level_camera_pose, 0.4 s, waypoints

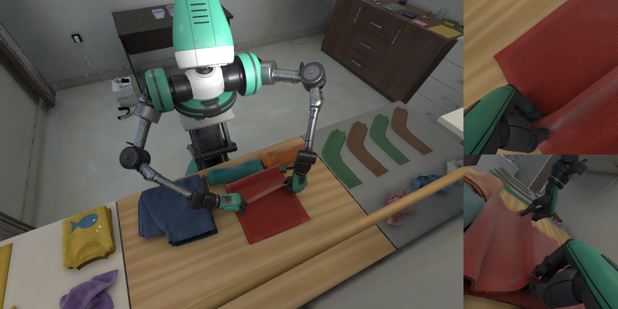R 44 907 405, 39 92 5, 91 -39 10, 0, tips 19 40 124, 23 57 127, 5 53 126, -12 47 121, -28 49 110. L 263 904 511, -28 85 45, -30 -53 80, 0, tips 14 -40 125, 21 -51 126, 3 -48 126, -12 -47 122, -28 -49 109. Base. Camera 1738, 1 80 61, 100 -1 0
R511727351539592505591461510000t500500500i500500500m500500500r500500500l500500500 L566726378472585545470447580000t500500500i500500500m500500500r500500500l500500500 B500500500

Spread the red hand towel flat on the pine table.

R510721354539592505592461510000t501533482i496474488m500489494 L565720380473585545470448580000t505464481i498521490m502512494
